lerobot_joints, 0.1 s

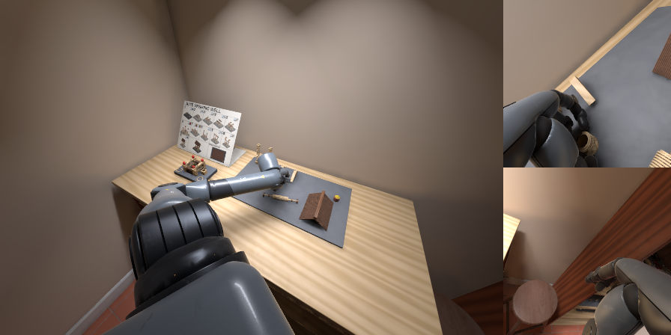R joints 38 75 -10 126 69 -93 48, 540 -275 1139, 0 0 -100, 100 0 0, 96, tips 17 -13 122, 29 106 123, 6 107 125, -18 107 121. L joints -12 58 -2 106 32 -58 44, 501 508 813, 0 0 -100, -91 -41 0, 20, tips 17 -21 108, 26 -72 109, 6 -44 74, -13 -41 66. Torso joints 633. Base. Head 60 39. Camera 93 74 1399, 39 67 -63, 87 -50 0
{"right_j1.pos": 38.3, "right_j2.pos": 74.8, "right_j3.pos": -10.2, "right_j4.pos": 126.1, "right_j5.pos": 69.0, "right_j6.pos": -93.1, "right_j7.pos": 47.8, "right_grip.pos": 100, "right_thumb_x.pos": 16.8, "right_thumb_y.pos": -12.6, "right_thumb_z.pos": 122.0, "right_index_x.pos": 29.1, "right_index_y.pos": 106.0, "right_index_z.pos": 123.5, "right_middle_x.pos": 5.6, "right_middle_y.pos": 106.9, "right_middle_z.pos": 124.6, "right_ring_x.pos": -18.0, "right_ring_y.pos": 106.8, "right_ring_z.pos": 121.1, "left_j1.pos": -11.8, "left_j2.pos": 57.7, "left_j3.pos": -1.5, "left_j4.pos": 106.4, "left_j5.pos": 31.5, "left_j6.pos": -57.5, "left_j7.pos": 43.5, "left_grip.pos": 21, "left_thumb_x.pos": 17.4, "left_thumb_y.pos": -20.7, "left_thumb_z.pos": 107.6, "left_index_x.pos": 26.3, "left_index_y.pos": -71.8, "left_index_z.pos": 108.6, "left_middle_x.pos": 5.6, "left_middle_y.pos": -43.5, "left_middle_z.pos": 74.5, "left_ring_x.pos": -13.1, "left_ring_y.pos": -40.5, "left_ring_z.pos": 66.2, "t1.pos": 632.9, "forward.pos": 0.0, "left.pos": 0.0, "turn_left.pos": 0.0, "pan.pos": 59.9, "tilt.pos": 39.1}

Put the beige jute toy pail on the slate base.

{"right_j1.pos": 38.3, "right_j2.pos": 74.8, "right_j3.pos": -10.2, "right_j4.pos": 126.1, "right_j5.pos": 69.0, "right_j6.pos": -93.1, "right_j7.pos": 47.8, "right_grip.pos": 100, "right_thumb_x.pos": 16.8, "right_thumb_y.pos": -12.6, "right_thumb_z.pos": 122.0, "right_index_x.pos": 29.1, "right_index_y.pos": 105.9, "right_index_z.pos": 123.5, "right_middle_x.pos": 5.6, "right_middle_y.pos": 106.9, "right_middle_z.pos": 124.6, "right_ring_x.pos": -18.0, "right_ring_y.pos": 106.8, "right_ring_z.pos": 121.1, "left_j1.pos": -11.8, "left_j2.pos": 57.7, "left_j3.pos": -1.5, "left_j4.pos": 106.4, "left_j5.pos": 31.5, "left_j6.pos": -57.5, "left_j7.pos": 43.5, "left_grip.pos": 17, "left_thumb_x.pos": 17.4, "left_thumb_y.pos": -25.7, "left_thumb_z.pos": 107.6, "left_index_x.pos": 26.3, "left_index_y.pos": -66.8, "left_index_z.pos": 108.6, "left_middle_x.pos": 5.6, "left_middle_y.pos": -43.5, "left_middle_z.pos": 74.6, "left_ring_x.pos": -13.3, "left_ring_y.pos": -40.4, "left_ring_z.pos": 66.0, "t1.pos": 632.9, "forward.pos": 0.0, "left.pos": 0.1, "turn_left.pos": 0.0, "pan.pos": 59.9, "tilt.pos": 39.1}
